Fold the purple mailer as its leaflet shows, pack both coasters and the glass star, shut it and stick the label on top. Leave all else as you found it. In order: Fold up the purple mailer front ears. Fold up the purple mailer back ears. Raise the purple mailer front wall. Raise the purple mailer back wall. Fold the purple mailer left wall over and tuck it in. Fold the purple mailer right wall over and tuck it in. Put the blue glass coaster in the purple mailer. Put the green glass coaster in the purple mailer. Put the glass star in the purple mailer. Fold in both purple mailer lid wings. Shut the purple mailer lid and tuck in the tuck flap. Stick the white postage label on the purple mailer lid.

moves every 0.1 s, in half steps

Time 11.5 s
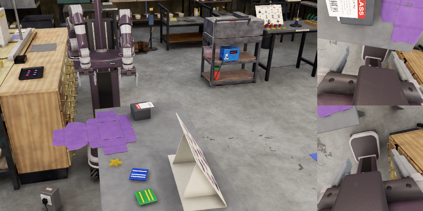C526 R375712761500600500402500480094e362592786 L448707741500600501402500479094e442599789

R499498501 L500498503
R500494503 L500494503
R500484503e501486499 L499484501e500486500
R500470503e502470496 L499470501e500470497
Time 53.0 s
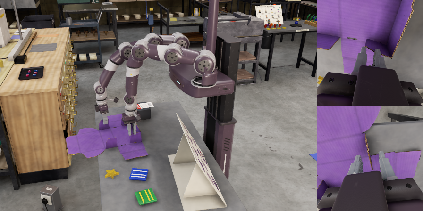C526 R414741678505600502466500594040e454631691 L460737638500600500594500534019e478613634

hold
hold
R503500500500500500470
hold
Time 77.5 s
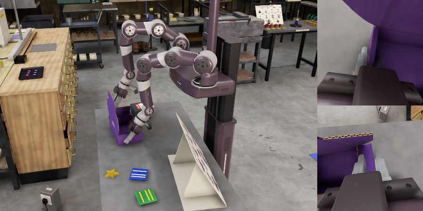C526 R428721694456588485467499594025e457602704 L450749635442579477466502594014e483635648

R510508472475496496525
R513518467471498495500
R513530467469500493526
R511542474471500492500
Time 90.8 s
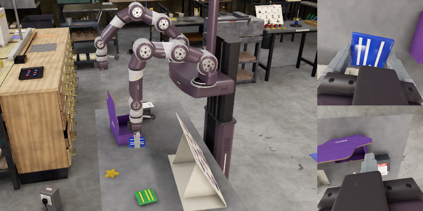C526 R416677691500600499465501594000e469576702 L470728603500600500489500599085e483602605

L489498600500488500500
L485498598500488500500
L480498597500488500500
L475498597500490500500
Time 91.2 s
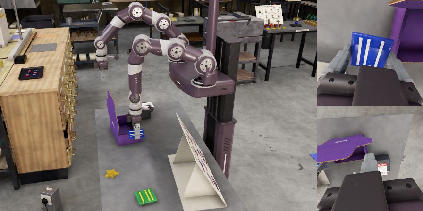C526 R416677691500600499465501594000e469576702 L467728624500600500480500598085e480602623

L471496595500492500500
L468498592500492500500
L465498592501492501500
L459498592501490501500
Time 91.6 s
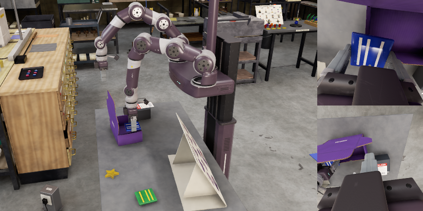C526 R416677691500600499465501594000e469576702 L461728641500600499474501597085e482604639

L460500589503490500500
L461510579503492500500
L469528567501492501500
L480548543
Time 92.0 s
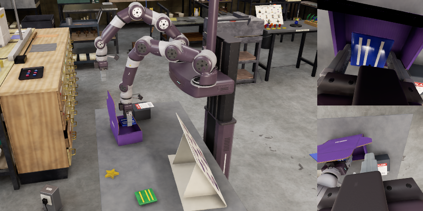C526 R416677692500600499465501594000e469576702 L452731661501600499467501594085e483612650

L491564519
L500570506
L503570500
L501554499
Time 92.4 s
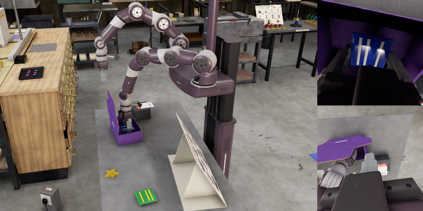C526 R416677691500600499465501594000e469576702 L451746664500600499466501594085e483628651

L501534499
L501518499
L501508499501500501510
L501502499500500500508
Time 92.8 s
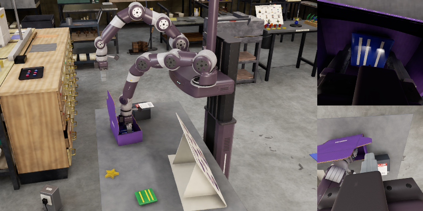C526 R416677692500600499465501594000e469576702 L451752664500600500467500594089e483634651

hold
hold
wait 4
L503496500
hold
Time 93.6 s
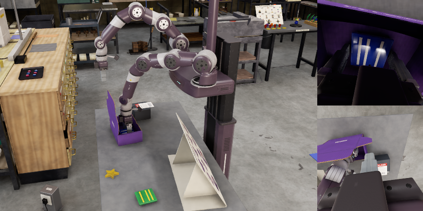C526 R416677691500600499465501594000e469576702 L451752664500600500466500594093e483634651

R504496496
hold
hold
hold
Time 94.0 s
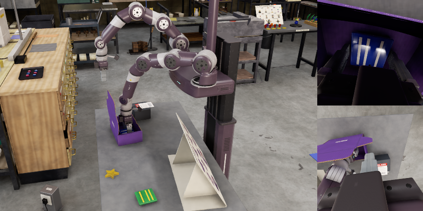C526 R416676691500600499465501594000e469576702 L451752664500600500466500594093e483634651

L501462499
L503424497
L504408496
L509414489
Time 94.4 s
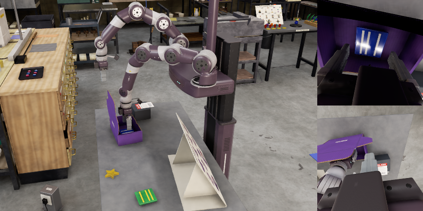C526 R416676691500600499465501594000e469576702 L451737664499600500467500594093e483621651

L518430467
L531450442
L541472424
L546490414
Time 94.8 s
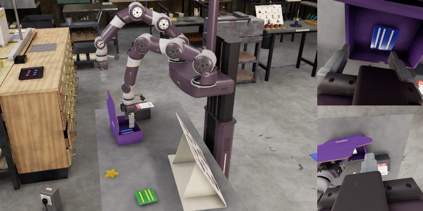C526 R416676691500600499465501594000e469576702 L457728651499600500467500594093e483607645

L546498411
L545498410
L541498408
L535498408
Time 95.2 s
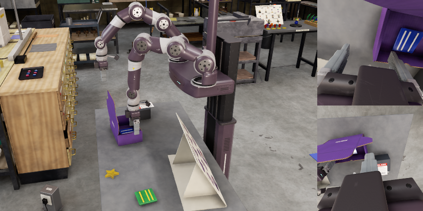C526 R416676691500600499465501594000e469576702 L465728631500600500467500594093e481603631

L532500405
L528500403
L525500403
L522498403
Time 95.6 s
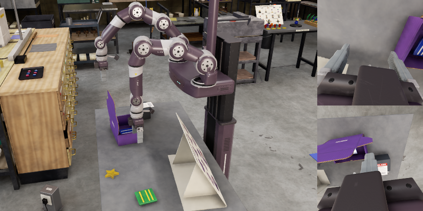C526 R416676691500600499465501594000e469576702 L471728610500600500467500594093e482602614

L518498402
L517498403
L517498403
L515498402
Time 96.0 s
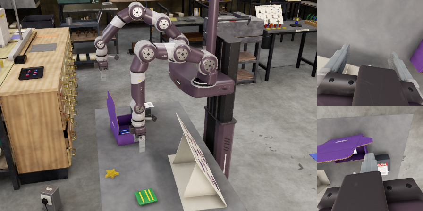C526 R416676691500600499465501594000e469576702 L474728590500600500467500594093e485602596

L515498402
L518498402
L520498403
L520498403
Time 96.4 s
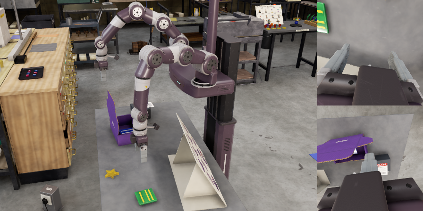C526 R416676691500600499465501594000e469576702 L477728569500600501467499594093e493603580

L520498403
L520498403
L520498403
L520498403
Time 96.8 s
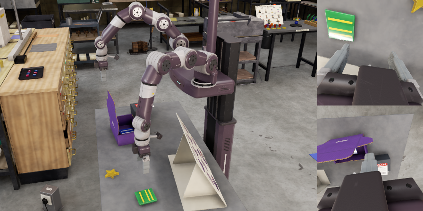C526 R416676691500600499465501594000e469576702 L481728548500600501467499594093e501606568

L518498404497500500500
L518502407
L516514420
L514530438
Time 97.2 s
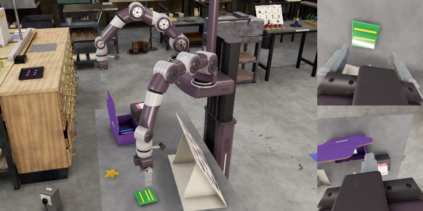C526 R416676691500600499465501594000e469576702 L484730529500600501467499594093e508614560

L507550463
L503560489
L503540500
L501514501
